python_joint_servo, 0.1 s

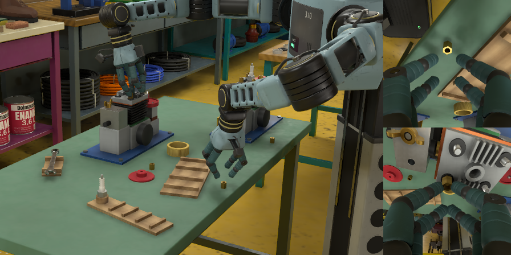R joints 88 38 -91 69 103 -97 147, 524 -226 185, -26 12 -96, -44 -90 0, 8, tips 18 -12 131, 19 13 130, -19 6 129, -19 -6 129. L joints 78 44 -110 123 -113 55 86, 339 62 47, 1 -29 -96, 100 3 0, 23, tips 19 19 131, 19 -19 131, -19 -19 131, -19 19 131. Torso joints 712. Base. Camera 764 1457 648, -22 -92 -32, -97 22 3
right.servo_j([1.533, 0.666, -1.583, 1.201, 1.798, -1.688, 2.568])
right.gripper.move(0.008)
right.move_thumb(0.018, -0.012, 0.131)
right.move_index(0.019, 0.013, 0.130)
right.move_middle(-0.019, 0.006, 0.129)
right.move_ring(-0.019, -0.006, 0.129)
left.servo_j([1.362, 0.766, -1.924, 2.145, -1.970, 0.958, 1.497])
left.gripper.move(0.023)
left.move_thumb(0.019, 0.019, 0.131)
left.move_index(0.019, -0.019, 0.131)
left.move_middle(-0.019, -0.019, 0.131)
left.move_ring(-0.019, 0.019, 0.131)
torso.move(0.712)
base.move(0.000, 0.000, 0.000)

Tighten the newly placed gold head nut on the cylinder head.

right.servo_j([1.511, 0.718, -1.560, 1.250, 1.818, -1.607, 2.879])
right.gripper.move(0.000)
right.move_thumb(0.018, -0.004, 0.127)
right.move_index(0.019, 0.002, 0.126)
right.move_middle(-0.019, 0.000, 0.126)
right.move_ring(-0.019, 0.000, 0.126)
left.servo_j([1.358, 0.762, -1.931, 2.137, -1.977, 0.950, 1.498])
left.move_index(0.019, -0.020, 0.131)
left.move_middle(-0.019, -0.019, 0.132)
left.move_ring(-0.019, 0.020, 0.131)
torso.move(0.716)
base.move(0.000, 0.000, 0.001)
